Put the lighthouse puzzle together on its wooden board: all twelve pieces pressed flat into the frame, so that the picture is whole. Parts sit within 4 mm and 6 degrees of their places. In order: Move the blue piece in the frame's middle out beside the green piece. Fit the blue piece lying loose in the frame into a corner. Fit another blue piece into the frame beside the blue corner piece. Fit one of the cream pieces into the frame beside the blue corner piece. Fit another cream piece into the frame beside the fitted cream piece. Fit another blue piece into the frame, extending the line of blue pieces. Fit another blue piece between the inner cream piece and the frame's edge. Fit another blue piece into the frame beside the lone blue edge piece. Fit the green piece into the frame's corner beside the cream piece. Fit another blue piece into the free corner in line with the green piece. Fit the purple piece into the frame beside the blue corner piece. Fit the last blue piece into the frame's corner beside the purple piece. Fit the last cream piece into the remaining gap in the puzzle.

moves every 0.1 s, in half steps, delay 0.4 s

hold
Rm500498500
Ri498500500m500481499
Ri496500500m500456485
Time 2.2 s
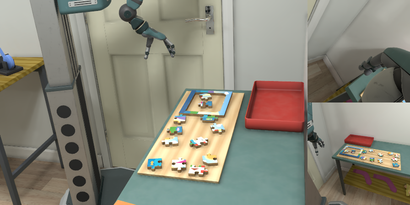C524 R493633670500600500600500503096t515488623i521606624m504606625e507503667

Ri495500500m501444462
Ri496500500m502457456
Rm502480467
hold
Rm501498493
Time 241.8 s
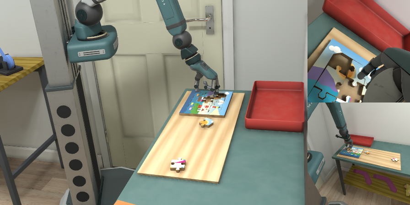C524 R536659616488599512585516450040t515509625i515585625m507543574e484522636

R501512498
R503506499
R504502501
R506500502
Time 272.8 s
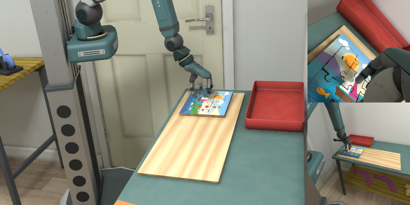C524 R533660617492600500592507462024t515519625i515572625m506544574e484522636

R512508503525544464500t500501500
R511506502517532471500m500500501
R506506502512520479500
R502508501507510490500
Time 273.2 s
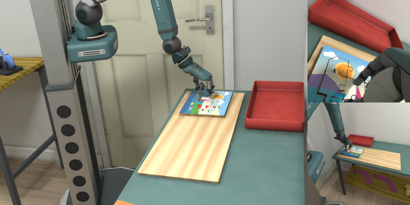C524 R537660618513598517575502433016t515525625i515568625m506544574e486524635

R500512500
R500514500
R500514500
R500510500
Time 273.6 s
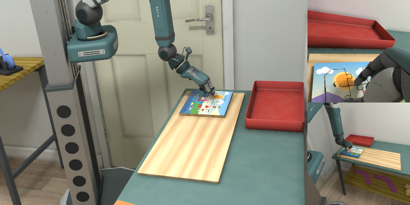C524 R540661619538589525556499417016t515525625i515568626m506543574e489529634

R500508500
R500496500i500499500
R500488500t498499500
R501486498
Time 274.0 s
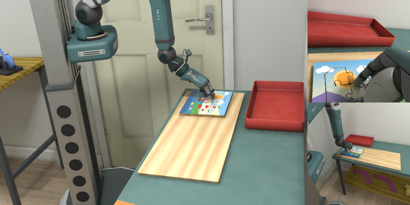C524 R540663619540588525555499417015t516526625i515569626m506543575e490531633

R498492499
Rt501500500
Rt501500500
Rt501495500i500506500
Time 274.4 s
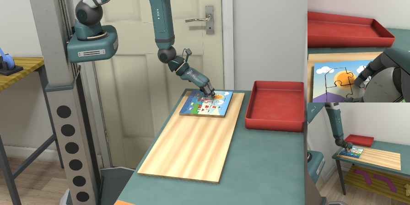C524 R540662619539588525555499417015t515526625i515568626m506544575e490530634

R500494500498500499500t500483500i500517500
R500488500497498501500t500472500i500528500
R500474500494494501500
R502460501490490500500
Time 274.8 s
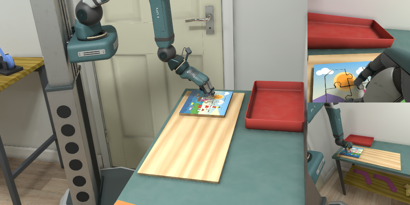C524 R540661619539588525555499417016t515525625i515568626m506544575e489530634

R502444501486486500500
R501434503482482502500
R501426503479480503500
R501426503477480501500
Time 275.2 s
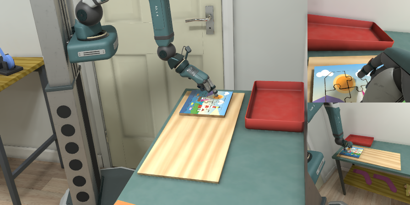C524 R540659619539589524557497418052t515502625i515593626m506544575e488527634

R501434503480482501500
R502444504484486502500
R502462504489490502500
R501476503492494502500
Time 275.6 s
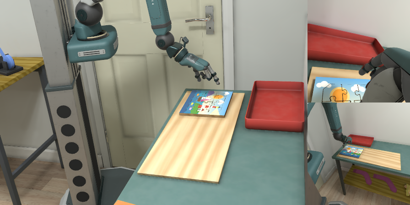C524 R540648619536592518565490424059t515496625i515597626m506544575e480517638

hold
R500496500
R502500501500500500500
hold
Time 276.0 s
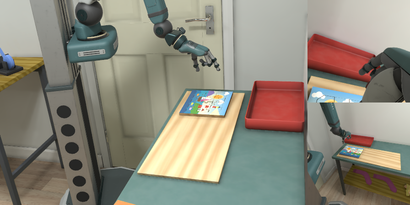C524 R540634619533594509573480435059t515496625i515597626m506544575e472509643

R500500500
hold
hold
hold
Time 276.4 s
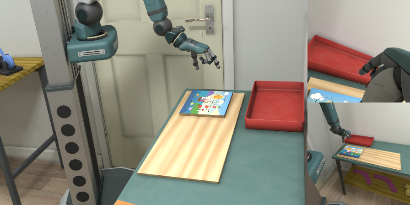C524 R540633619533594508574479436059t515496625i515597626m506544575e471508643

hold
hold
hold
hold
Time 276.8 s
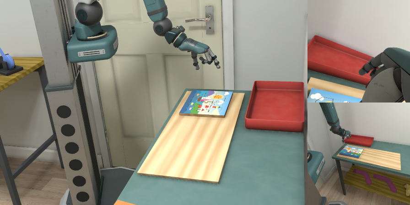C524 R540633619533594508574479436059t515496625i515597626m506544575e471508643

hold
hold
hold
hold
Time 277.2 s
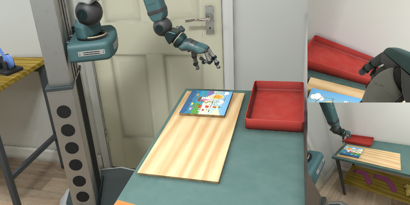C524 R540633619533594508574479436059t515496625i515597626m506544575e471508643

done
